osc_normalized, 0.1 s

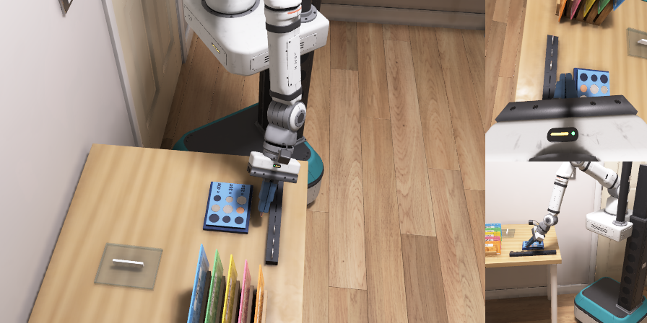R 293 564 60, 49 41 -77, 83 -48 28, 0. Base. Camera 699 1153 1123, -32 -54 -78, -86 51 0

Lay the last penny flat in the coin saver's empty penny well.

[0.036, -0.021, -0.001, -0.106, -0.038, 0.026, 1.00, 0.000, 0.000, 0.000]
